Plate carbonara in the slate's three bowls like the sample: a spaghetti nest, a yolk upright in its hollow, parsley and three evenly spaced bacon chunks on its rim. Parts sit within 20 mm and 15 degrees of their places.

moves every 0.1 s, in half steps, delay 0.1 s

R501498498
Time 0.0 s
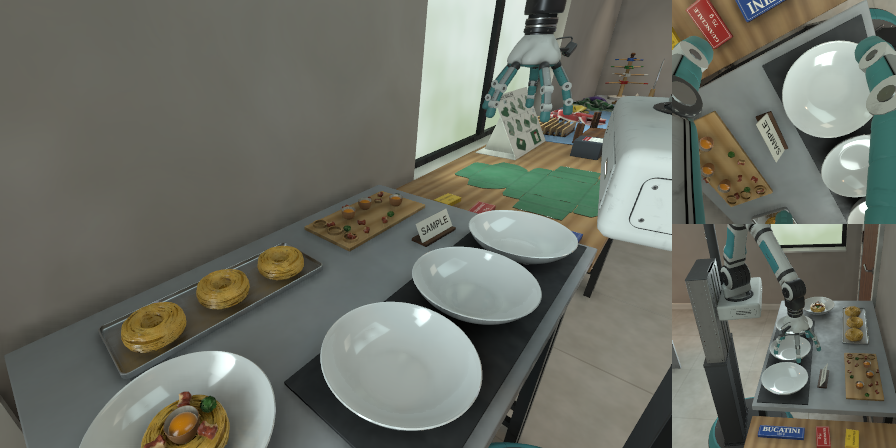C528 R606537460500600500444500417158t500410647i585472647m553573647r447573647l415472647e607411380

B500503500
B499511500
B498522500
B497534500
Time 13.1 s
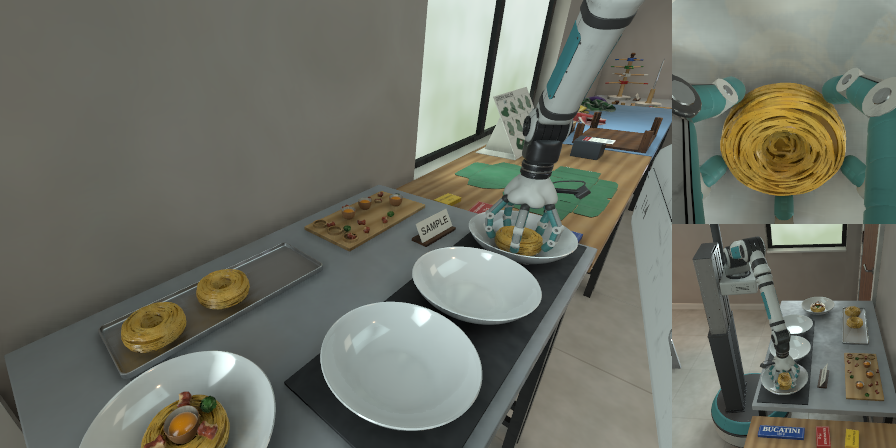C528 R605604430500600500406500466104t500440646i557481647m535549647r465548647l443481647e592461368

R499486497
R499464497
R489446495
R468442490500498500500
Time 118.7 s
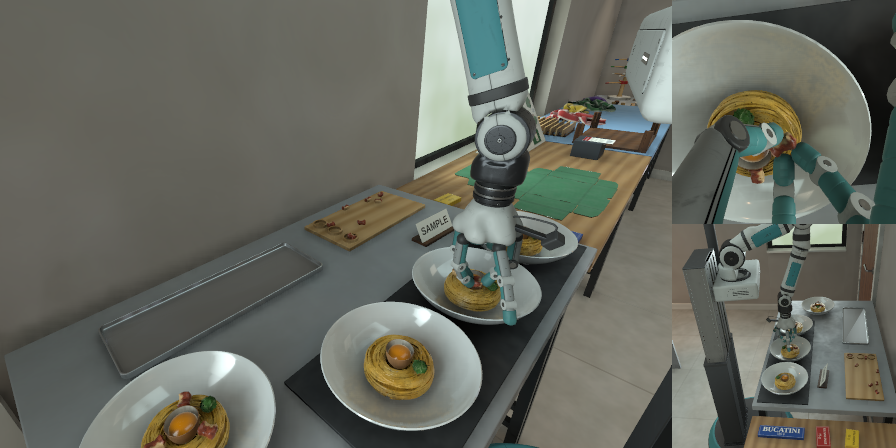C528 R560594377500600500403500525014t500485647i606465635m508512647r491512647l394466635e540432391

hold
R503508499
R503522499
R503528499
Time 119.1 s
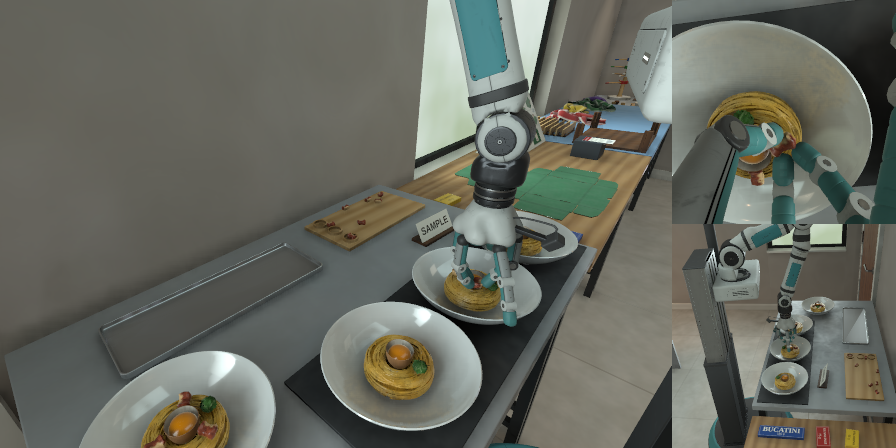C528 R560596377500600500403500525014t500485647i606465635m508512647r491512647l394466635e539435391

R503522499
R504512501m500497499r501498499
R504504501500498500500
hold
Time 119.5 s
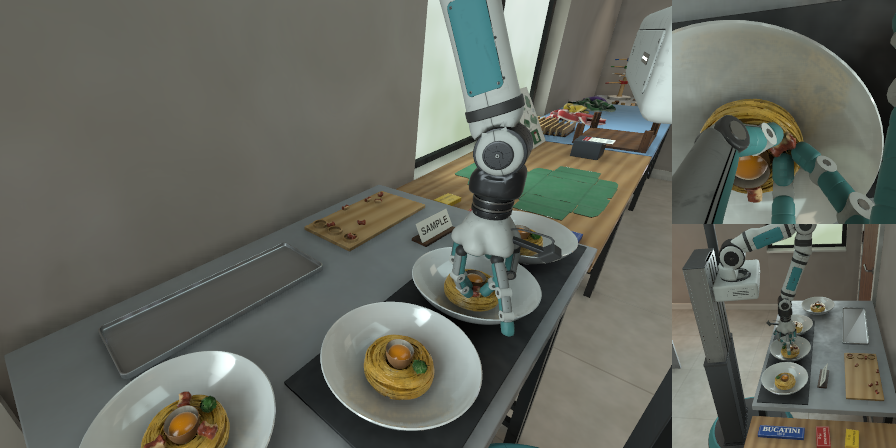C528 R561599377500600500403500524014t500485647i606465635m508512647r491512647l394466635e538439392

hold
Rt500502499m500498499r500499499
Rt500501500m500499500r500499500
Rt500499500m500501500r500501500
Rm501501500r499501500
Rt500499500m501501500r499501500
Rt500499500m501501500r499501500
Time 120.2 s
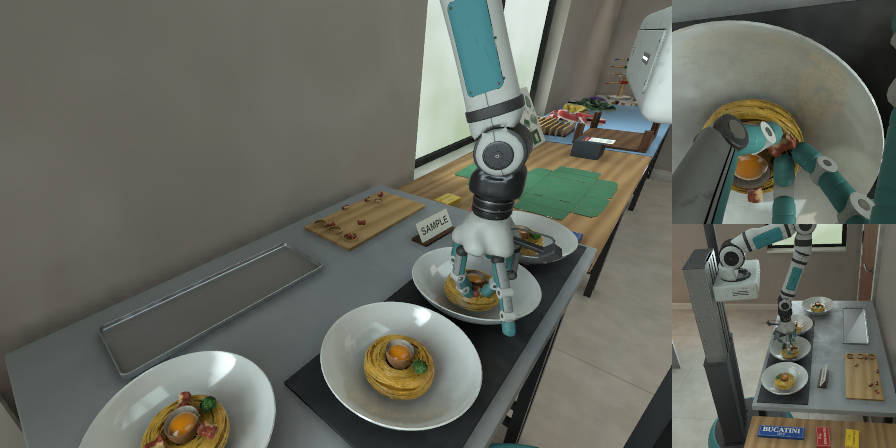C528 R561599377500600500403500524016t500484647i606465635m509513647r491513647l394466635e538439392

Rt500497500m503503500r498502500
hold
Rt500499500i501500499m503503500l499500499
Ri504499497m501501500l496499497
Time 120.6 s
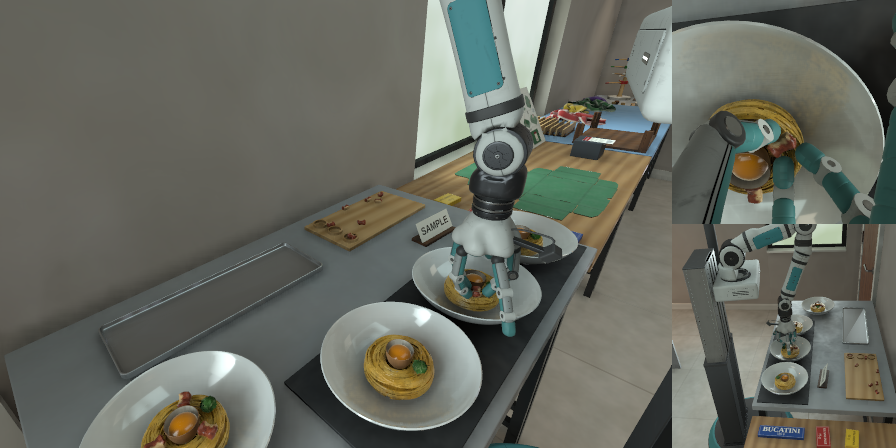C528 R561599377500600500403500524021t500481647i606465635m511515647r489515647l394466635e538439392

R502494501i505499496l495498496
R502474501
R498456506500502500500i504499497l496499497
R486458532499504502500l497499498
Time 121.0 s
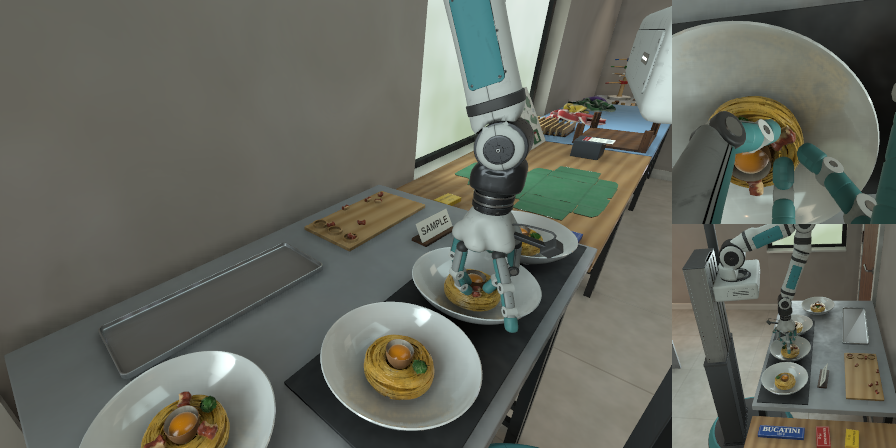C528 R561596377500600500403500524022t500482647i610464631m512516647r489515647l390464631e538436392

R473472561500510500500
R458484587500524500500
R450492599500536500500
R448496605500544500500
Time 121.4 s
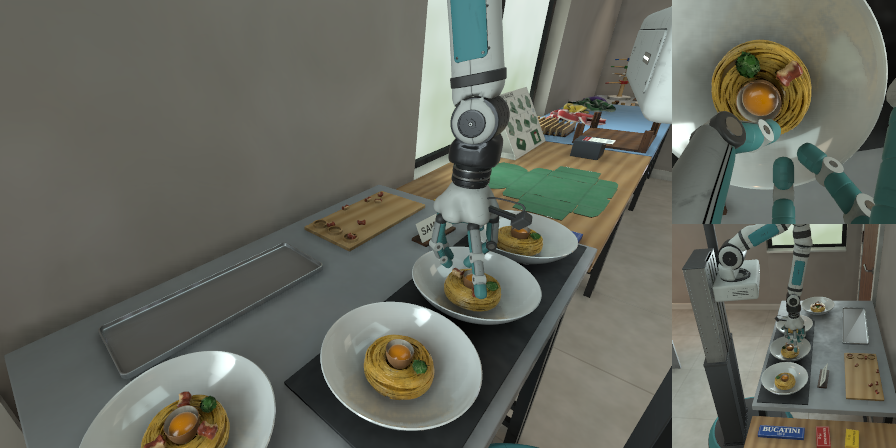C528 R552590394500600500408500540022t500482647i613464629m512516647r489515647l387463629e548426397

R451498602500544500500
R456498591500540500500
R460500581500536500500
R460498584502536501500
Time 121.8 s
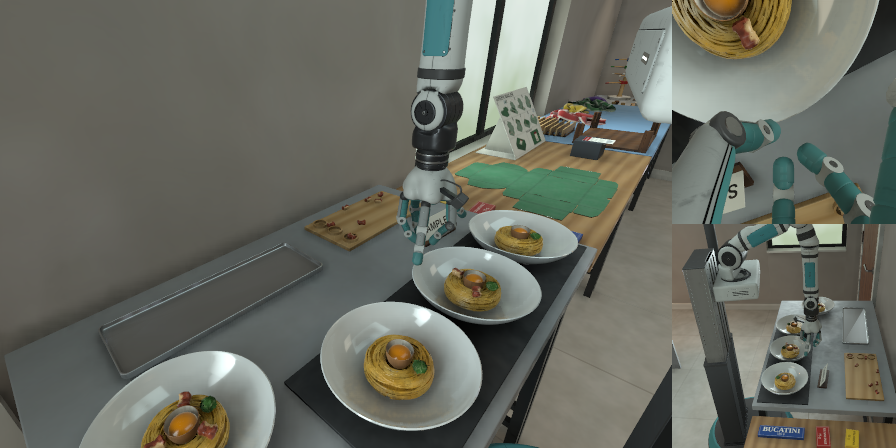C528 R543590412500600499422501563022t500482647i613464629m512516647r489515647l387463629e552426402

R456498594502540501500
R452500600500542500500
R450500603500544500500
R448498605502544501500
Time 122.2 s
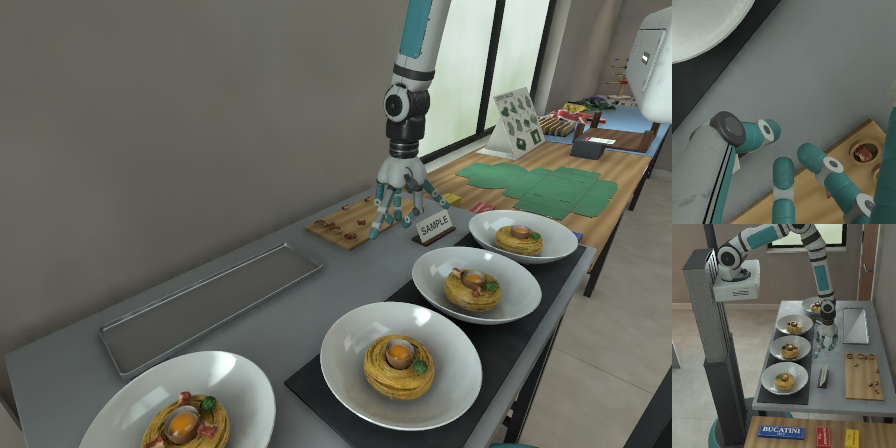C528 R531591435500600499447501585022t500482647i613464629m512516647r489515647l387463629e555432408

R448500605502546501500
R449504601500542500500
R453508594500534500500
R462514578502524501500
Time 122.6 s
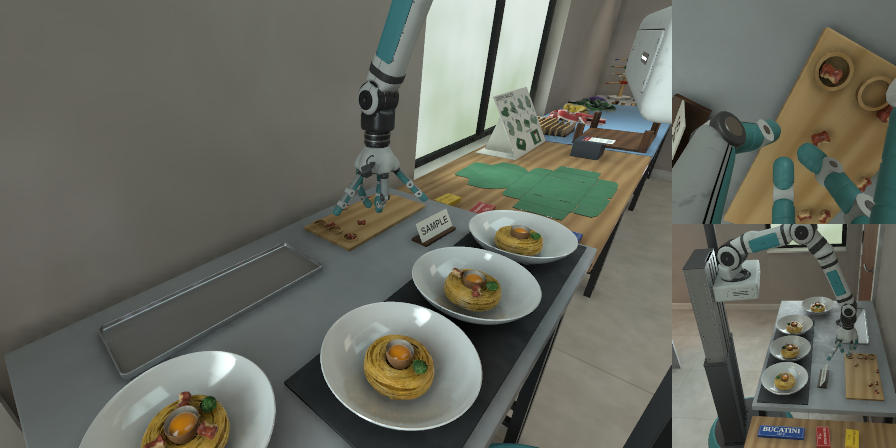C528 R520592456501600499475501597022t500482647i613464629m512516647r489515647l387463629e555443414

R474520553502512501500
R487518527502504501500
R496508509
hold
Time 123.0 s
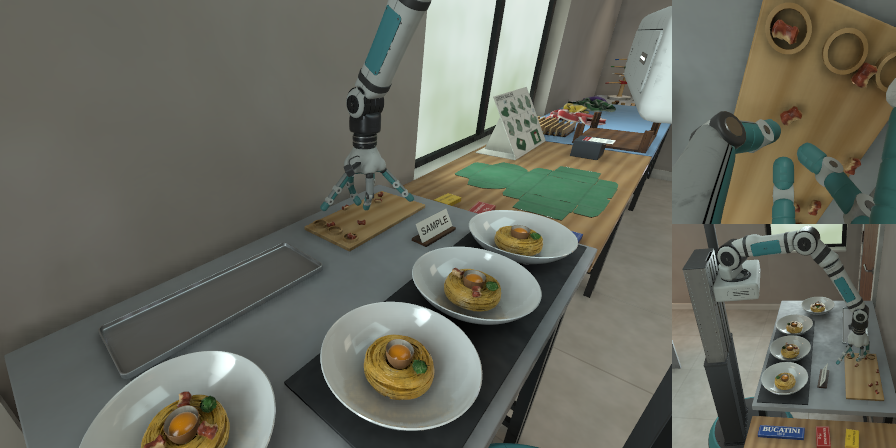C528 R517595464500600499481501598022t500482647i613464629m512516647r489515647l387463629e555451416

R501498498
hold
R501506498t500497500m501501500r499502500
R498518499
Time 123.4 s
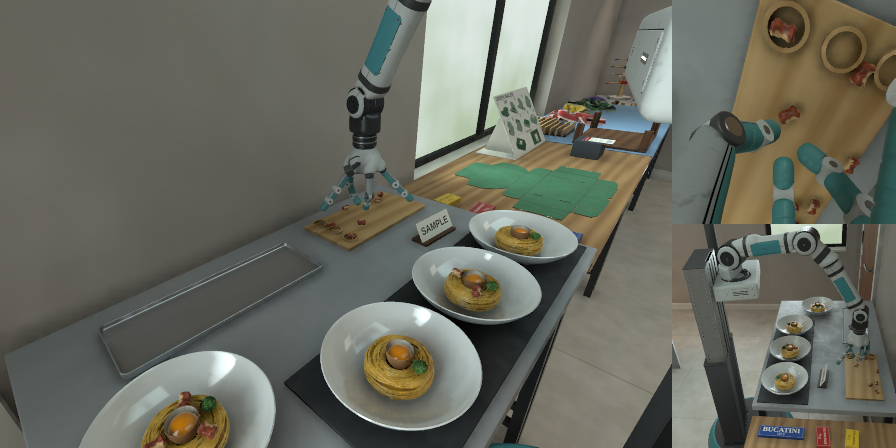C528 R516596464500600500481500598022t500481647i613464629m512516647r489515647l387463629e554452416

R496528499
R494534501
R497536501
R497534501
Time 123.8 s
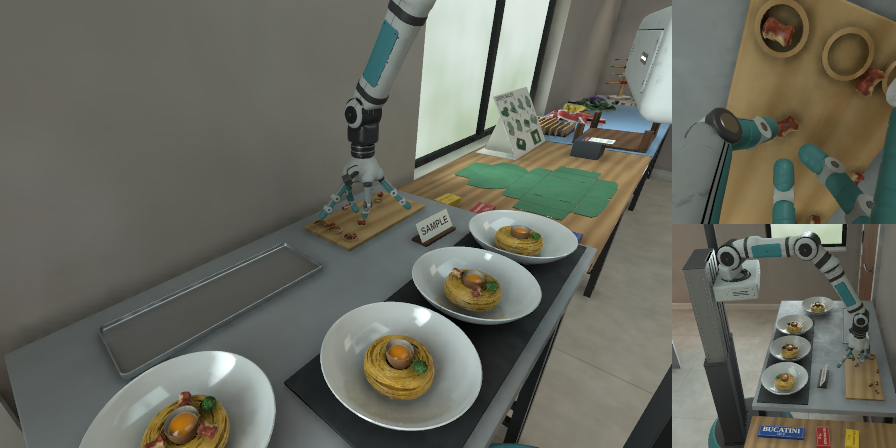C528 R515603465500600499481501598026t500479647i613464629m512517647r488517647l387463629e553459416

R500526500
R501518498
R503510499
hold
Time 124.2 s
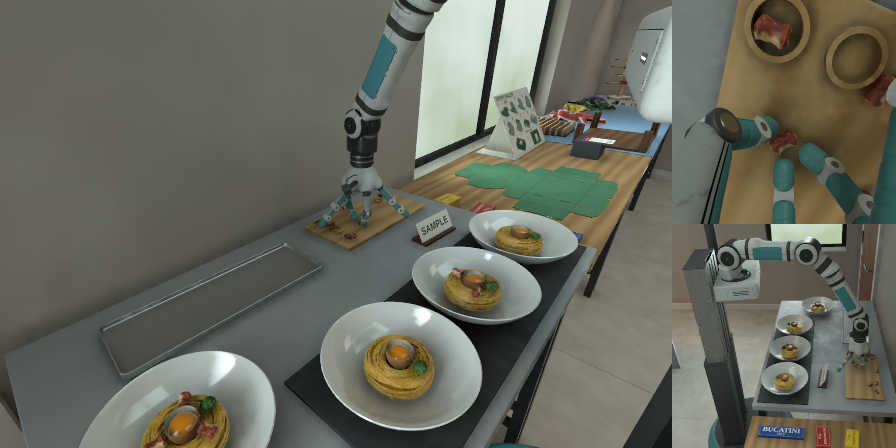C528 R515607465500600500481500598026t500479647i613464629m512517647r488517647l387463629e553463417

hold
hold
R501498498t500504500m497497500r502497500
Rt500506500m496495500r503496500
Rr504495500
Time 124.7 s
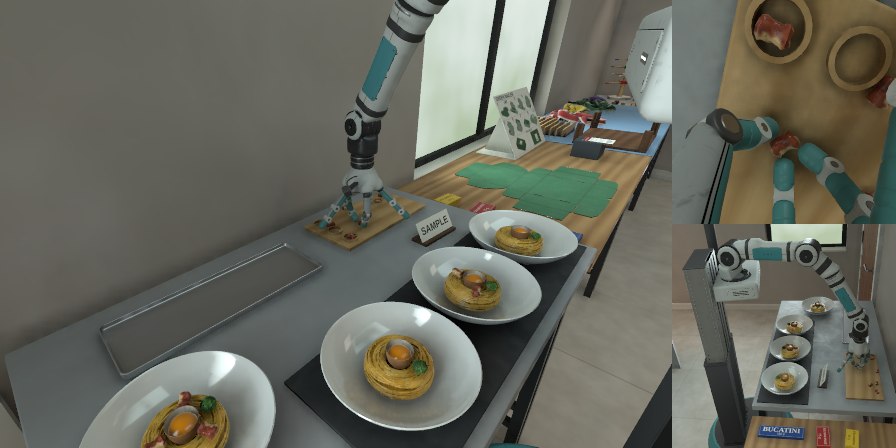C528 R515608465500600500481500598021t500482647i613464629m511515647r489515647l387463629e553463417

Rt500506499m496495499r504495499
Rt500506499m496495499r504495499
Rt500501499m498498499r501499499
Rt500503498i499500501m498497498r502498498l501500501
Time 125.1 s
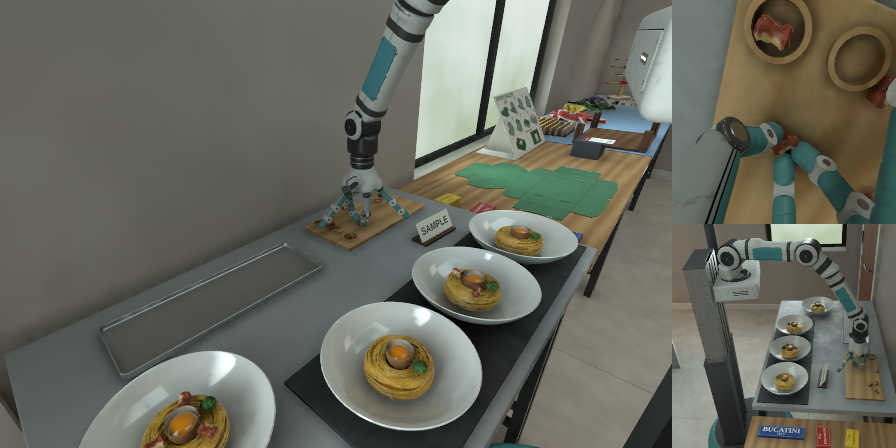C528 R515608465500600500481500598013t500485648i613464629m508512648r491512647l387463629e553463417

Ri498501502l502501502
R501488498i497501503m499498498r501498499l503501503
R501466498r500498500
R506444494
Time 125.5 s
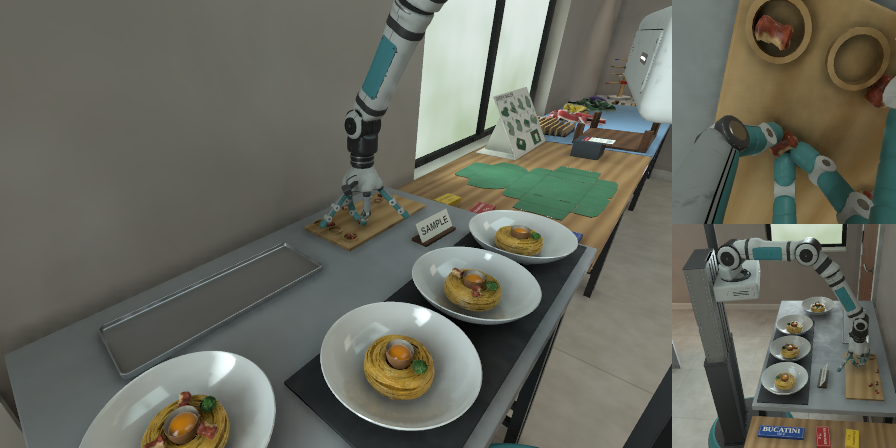C528 R515605464500600500481500598013t500485647i610464632m508512647r492512647l390464632e553461416

R515432481
R532436459500498500500
R550450433
R565466414500496500500
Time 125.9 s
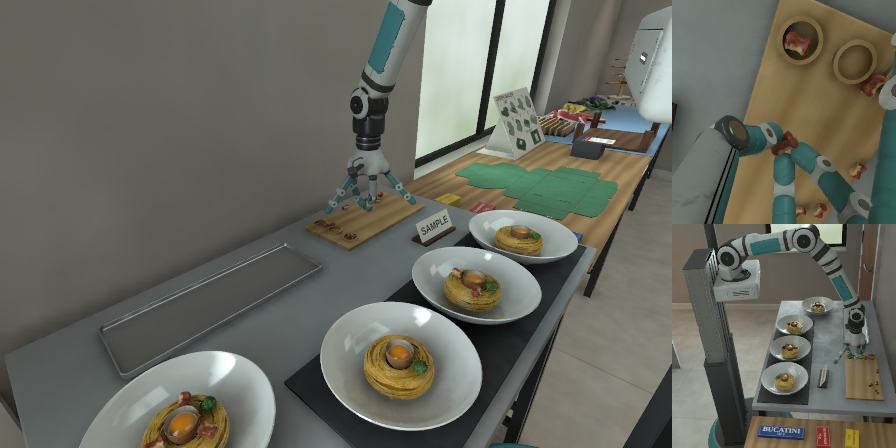C528 R521593457500600500480500598013t500485647i610465632m508512647r492512647l390464632e555443414

R571482405i499500501m500497499r500498499l501500501
R572492404498496499500
R572498404498496499500
R574500405
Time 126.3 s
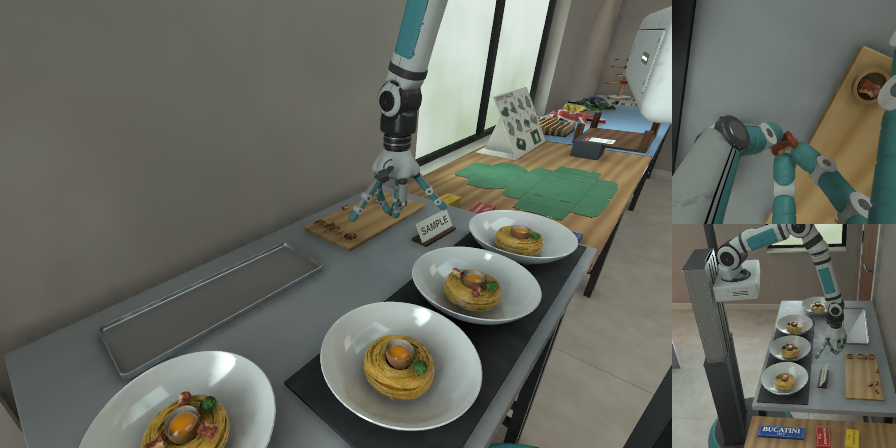C528 R534590439500600500477500597013t500485647i609465633m508511647r492512647l391464633e557433411

R575500403498496499500
R575498403
R572498404500496500500
R572500404500496500500
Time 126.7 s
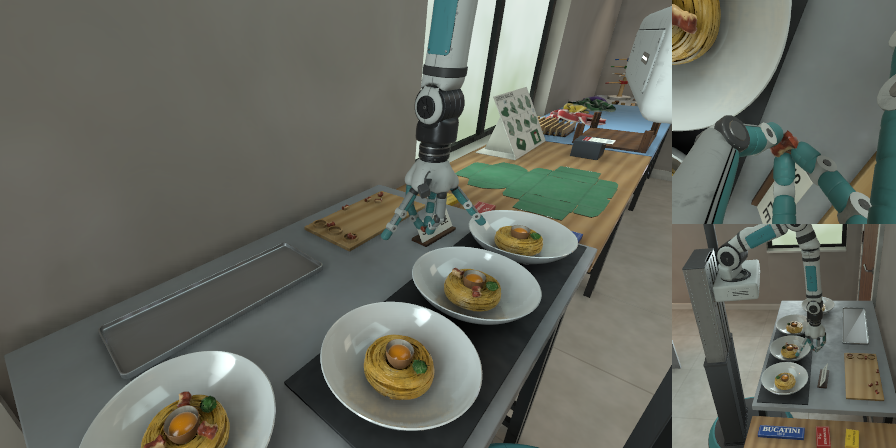C528 R551590416500600500475500597013t500485647i609465633m508511647r492512647l391464633e559426408

R571500405
R570502407498498499500
R568506410498498499500
R558510425
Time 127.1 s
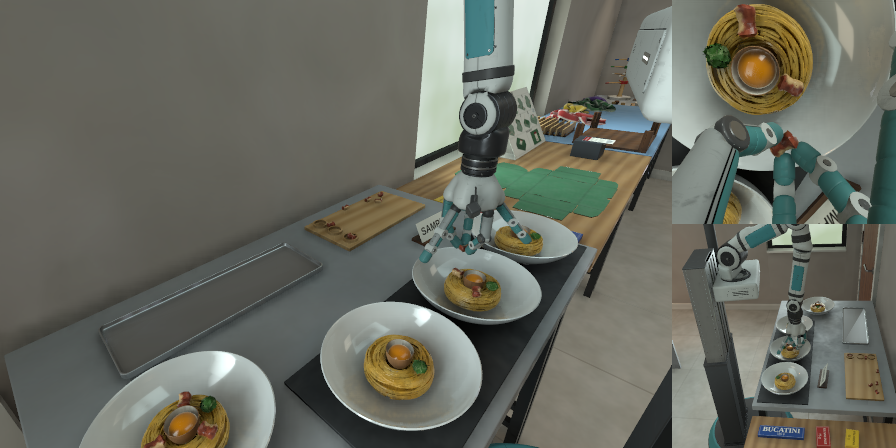C528 R564591399500600500473500596013t500485647i609465633m508511647r492512647l391464633e558426407

R542514449500498500500
R525514471
R512508486
hold
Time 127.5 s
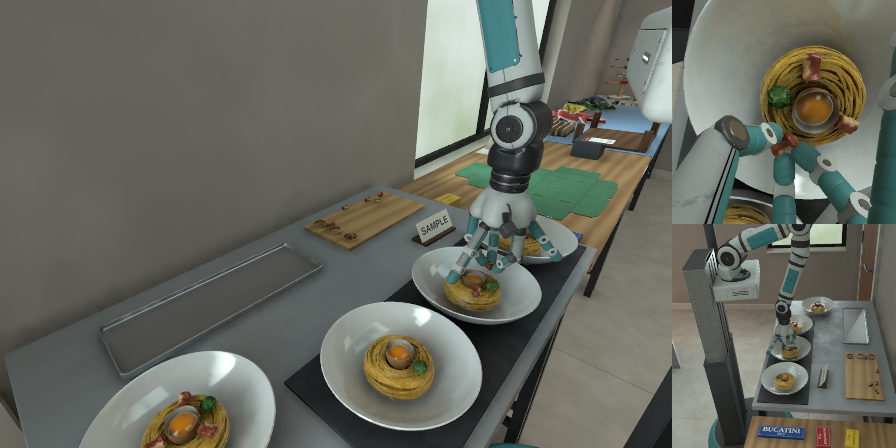C528 R572594389500600500472500596013t500485647i609465633m508511647r492512647l391464633e555432408

hold
hold
R505504503500506500500
R507510504500510500500
R507518504
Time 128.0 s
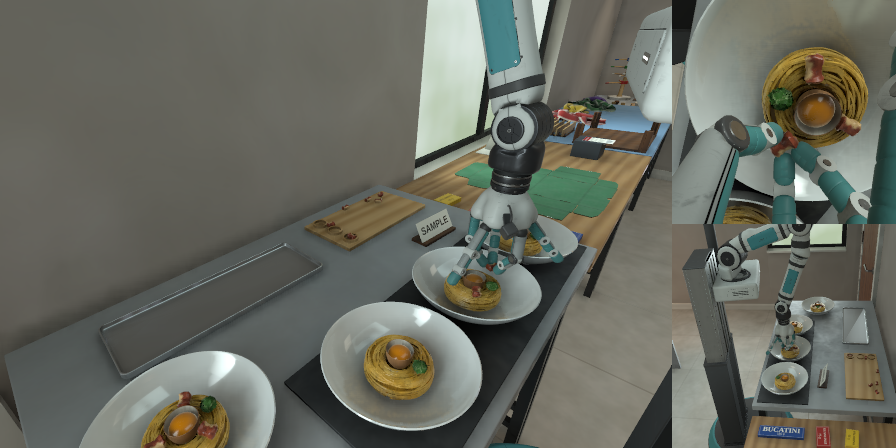C528 R572594389500600500475500597013t500485647i609465633m508511647r492512647l391464633e555434410

R503522502
R503520499
R501512498
R501506498
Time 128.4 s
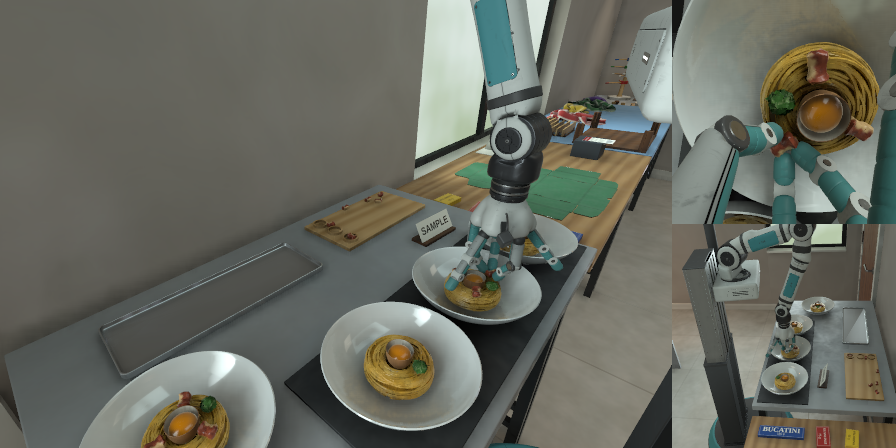C528 R572599389500600500476500597013t500485647i609465633m508511647r492512647l391464633e555438411

hold
hold
hold
Rt500502499m500499499r500499499
Rt500499500m500499500r500499500
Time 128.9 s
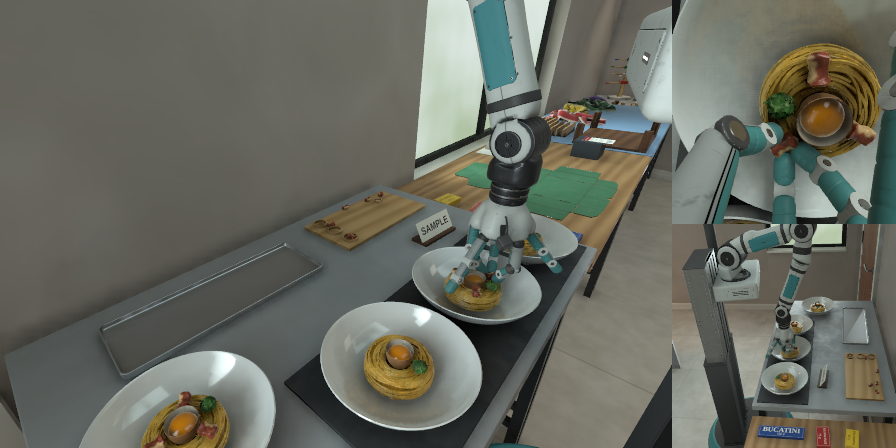C528 R572599389500600500476500597013t500485647i609465633m508512647r492512647l391464633e554439411

Rm500501500r500501500
Rt500499500m501501500r499501500
Rt500499500
Rt500498500m501501500r498502500
Rt500497500m502502500r498502500
Rt500497500
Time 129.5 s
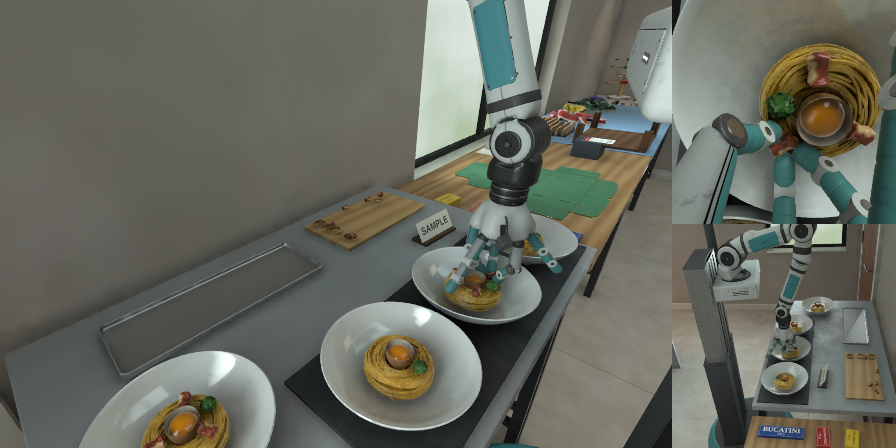C528 R572599389500600500476500597017t500483647i609465633m509513647r491513647l391464633e554439411

hold
Rt500499500
R502488501
R502468501
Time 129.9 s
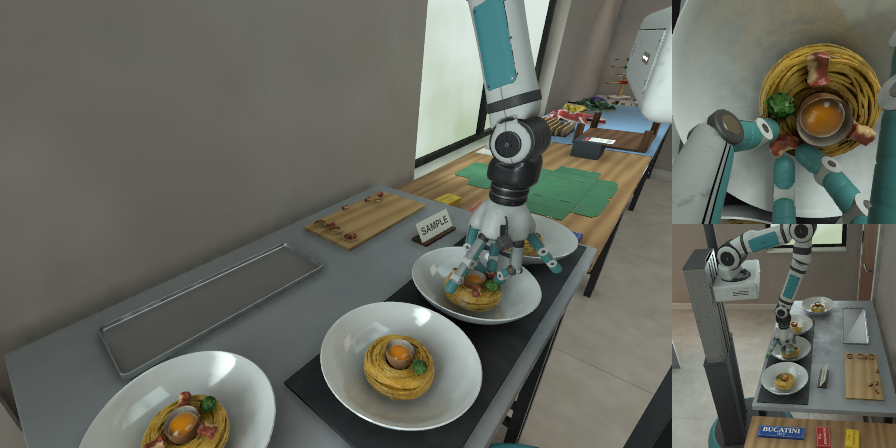C528 R572599389500600500476500597021t500480647i609465633m511514647r490515647l391464633e555438411

R496452517t500501500i502499498m500501500l498500498
R485442543i503499497l497499497
R475444573i503499497
R466452593i503499497
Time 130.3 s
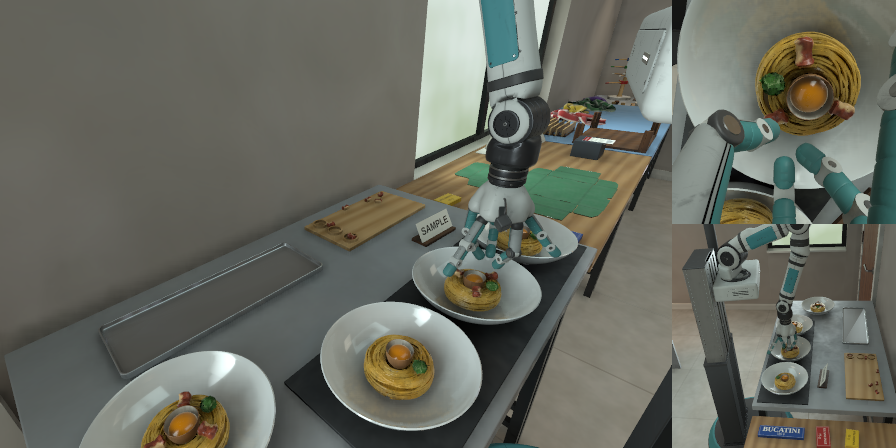C528 R570589395500600500476500597021t500481647i609464632m511515647r490515647l392465633e562424408

R462458602i504499496
R461460604l496499496
R461462604
R462462602
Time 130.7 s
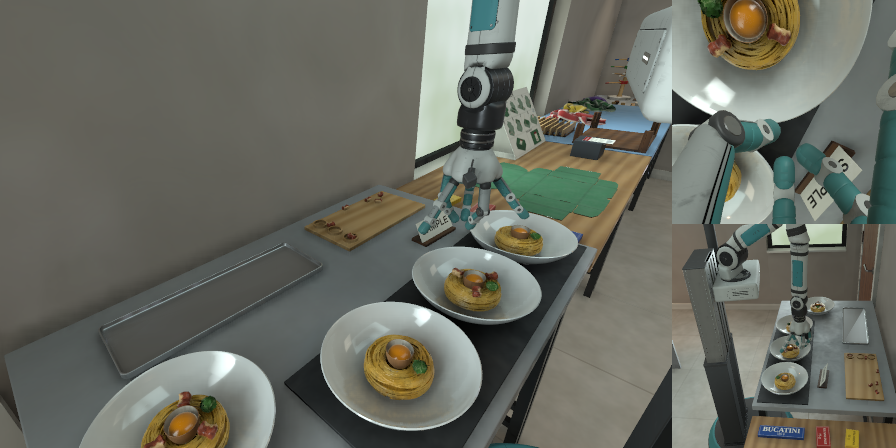C528 R563581414500600500476500597021t500481647i610464632m511515647r490515647l391465633e568417407

R462460602
R462460602
R462462602
R462462602
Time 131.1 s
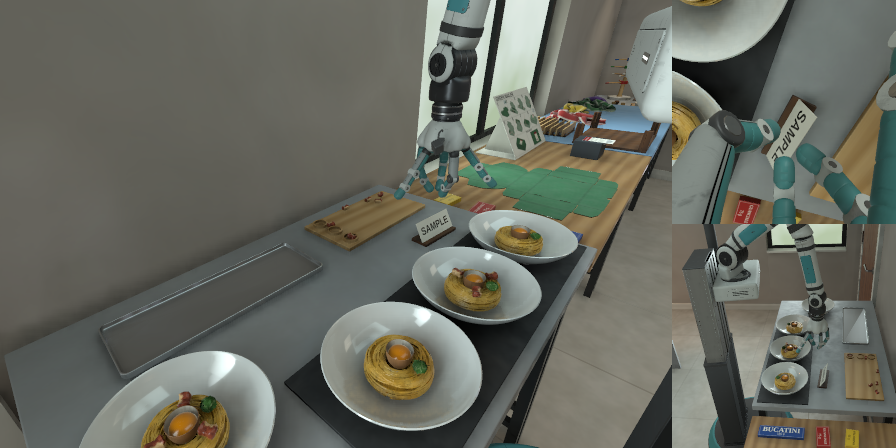C528 R553572439500600499476501597021t500481647i610464632m511515647r490515647l391465633e572414408

R461462604
R462460602
R462460602
R462460602
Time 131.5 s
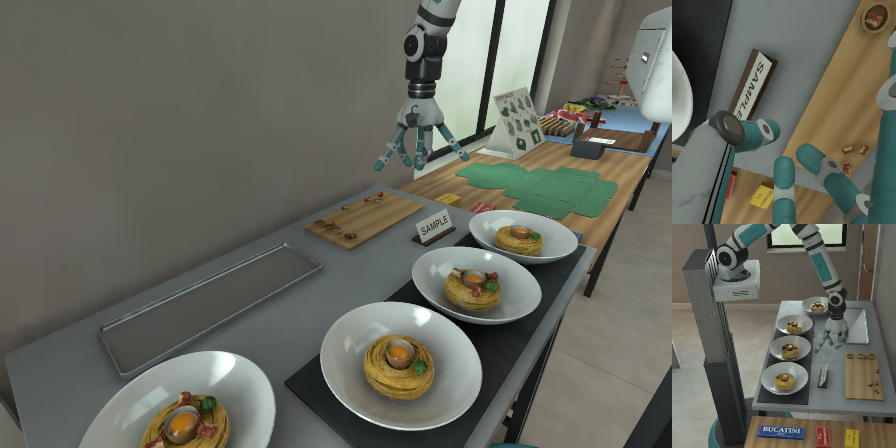C528 R545564461500600499476501597021t500481647i610464632m511515647r490515647l391465633e573418411

R462462600
R465464592
R472470578
R479478556
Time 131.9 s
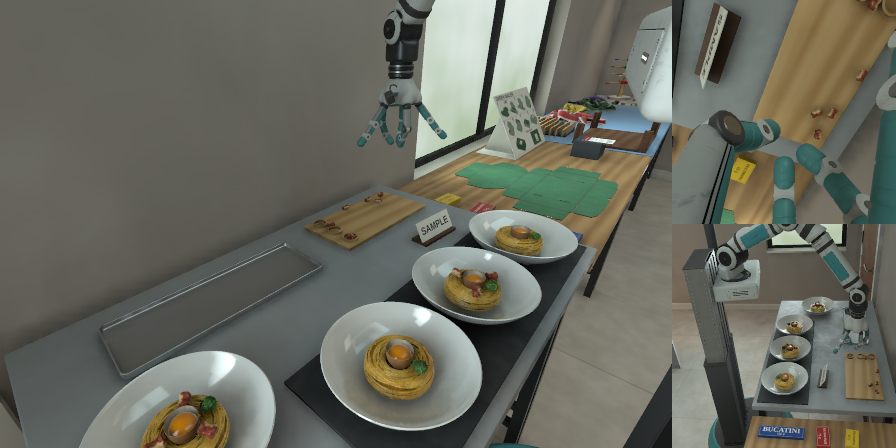C528 R538557480501600499476501597021t500481647i610464632m511515647r490515647l391465633e572424415

R488486533
hold
hold
hold
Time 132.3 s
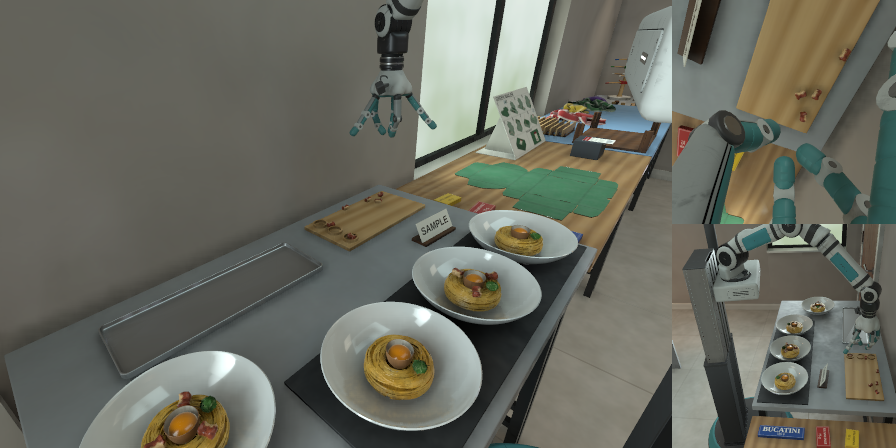C528 R535554488500600499476501597021t500481647i610464632m511515647r490515647l391465633e572428417

R501498498
R501502498
R501510498e500514500
R501524498e500528500
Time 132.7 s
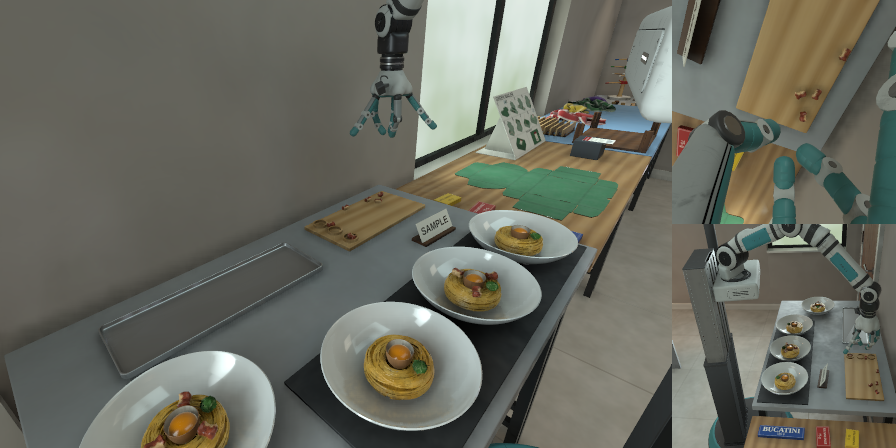C528 R535555488500600500476500597021t500481647i610464632m511515647r490515647l391465633e571429417

R501536498e500540500
R501546498e499548502
R501554498e498552503
R502546497e499546502
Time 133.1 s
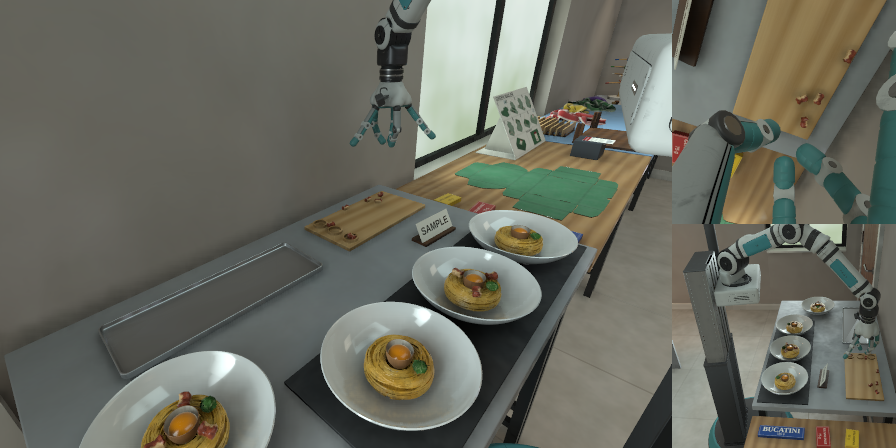C528 R535562489500600500476500597021t500481647i610464632m511515647r490515647l391465633e571436418

R501538498e500540500
R501532498e500538500
R501534498e500540500
R501538498e500542500
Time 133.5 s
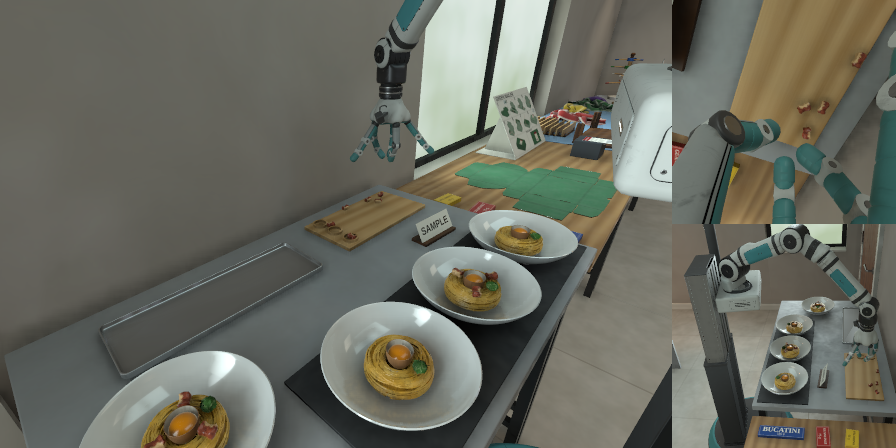C528 R535573489500600500476500597021t500481647i610464632m511515647r490515647l391465633e571447418

R502538497e500542500
R501538498e500542500
R501538498e500542500
R501538498e500542500
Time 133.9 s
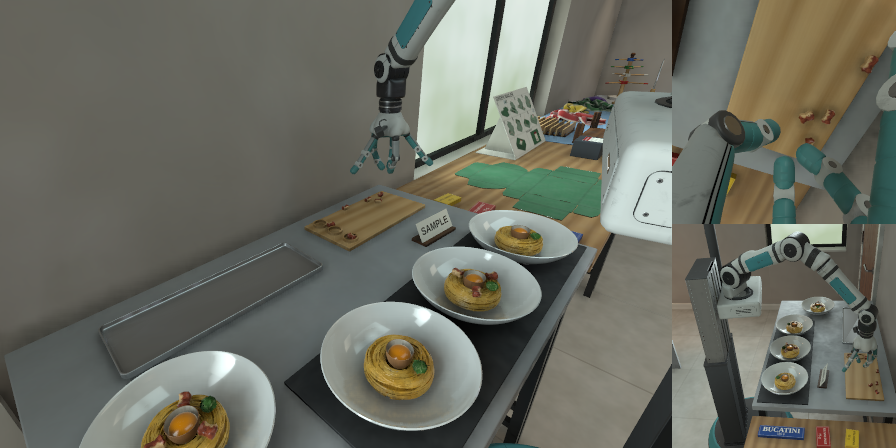C528 R535581489500600500476500597021t500481647i610464632m511515647r490515647l391465633e571456418

R501536498e500540500
R501530498e501536498
R501518498e502526497
hold
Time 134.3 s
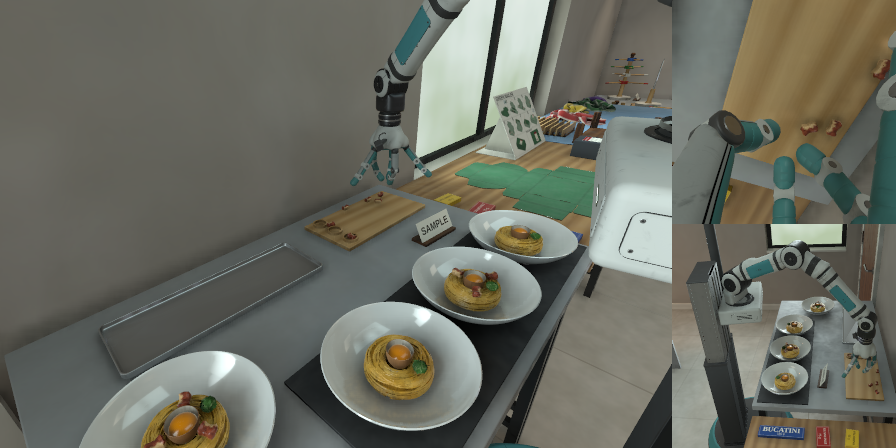C528 R535589489500600500476500597021t500481647i610464632m511515647r490515647l391465633e571463417

hold
hold
hold
hold
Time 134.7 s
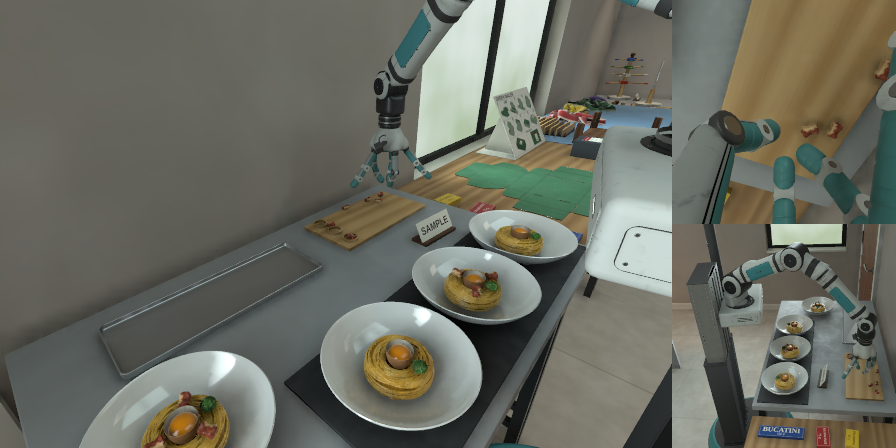C528 R535589489500600500476500597021t500481647i610464632m511515647r490515647l391465633e572463417

R479500498502494501500
R458500498502484501500
R432502497500460500500
R413506500500440500500
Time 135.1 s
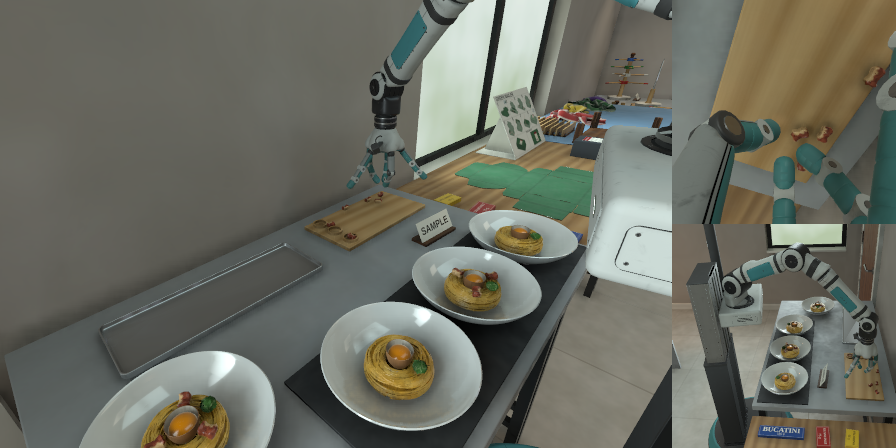C528 R529589489500600500468500595021t500481647i610464632m511515647r490515647l391465633e568467417

R406512500500430500500
R412514498500432500500
R435520497502454501500
R460522499501478503500
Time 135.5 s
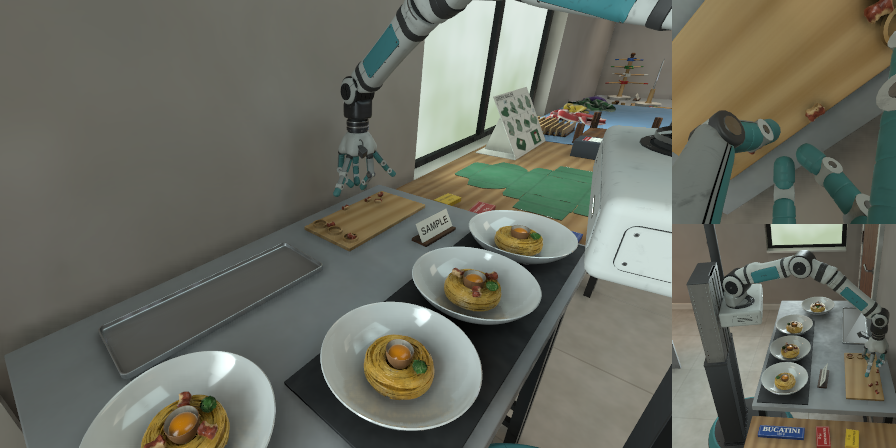C528 R511592489501600500431501572021t500481647i610464632m511515647r490515647l391465633e560476417

R484514499501492503500
R496504499
R501498498500500500500
hold
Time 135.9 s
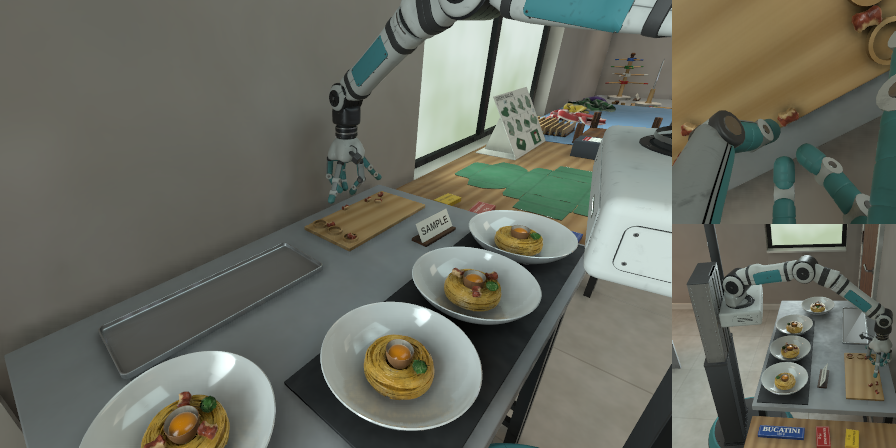C528 R506595489499600500423500564021t500481647i610464632m511515647r490515647l391465633e558481417

hold
R501512498t500499500m501501500r499502500
R498526499t500498500m502502500r498502500
R497538498r498502500
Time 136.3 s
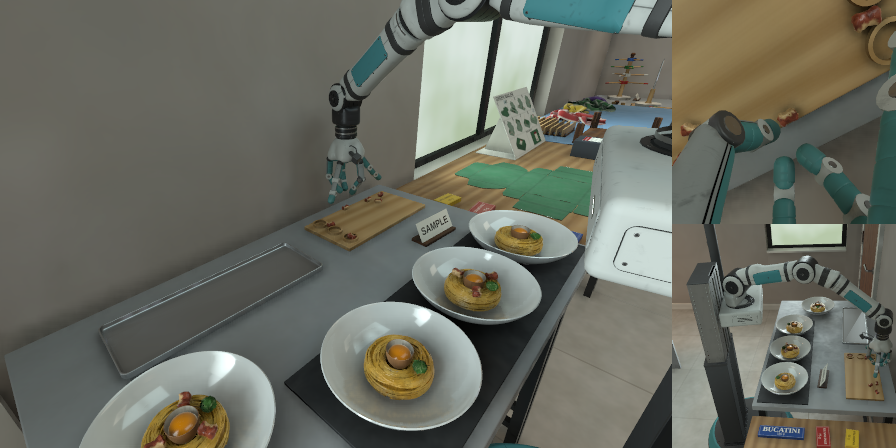C528 R506597489500600500423500564022t500481647i610464632m511516647r489515647l391465633e557484417

R497538498m501501500
R498536496
R499528497
R501520498
